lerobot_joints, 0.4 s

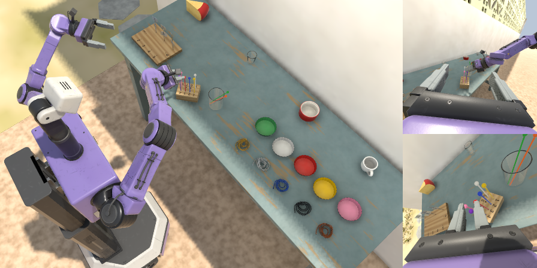R joints 118 -17 59 70 61 59 103, 593 196 173, 74 19 -65, -11 -91 -39, 22. L joints 150 128 66 114 112 84 -77, 398 430 341, 66 -75 -7, -75 -66 -6, 94. Torso joints 711. Camera 120 -680 1504, 26 38 -89, 82 -57 -1
{"right_j1.pos": 118.1, "right_j2.pos": -17.4, "right_j3.pos": 59.0, "right_j4.pos": 70.0, "right_j5.pos": 60.7, "right_j6.pos": 58.7, "right_j7.pos": 102.9, "right_grip.pos": 23, "left_j1.pos": 149.6, "left_j2.pos": 127.9, "left_j3.pos": 66.4, "left_j4.pos": 113.8, "left_j5.pos": 112.1, "left_j6.pos": 84.5, "left_j7.pos": -76.8, "left_grip.pos": 100, "t1.pos": 711.1}

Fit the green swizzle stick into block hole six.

{"right_j1.pos": 128.8, "right_j2.pos": -6.6, "right_j3.pos": 63.1, "right_j4.pos": 84.8, "right_j5.pos": 62.9, "right_j6.pos": 63.3, "right_j7.pos": 102.1, "right_grip.pos": 42, "left_j1.pos": 149.5, "left_j2.pos": 127.0, "left_j3.pos": 64.8, "left_j4.pos": 115.8, "left_j5.pos": 111.1, "left_j6.pos": 80.7, "left_j7.pos": -73.3, "left_grip.pos": 94, "t1.pos": 711.1}
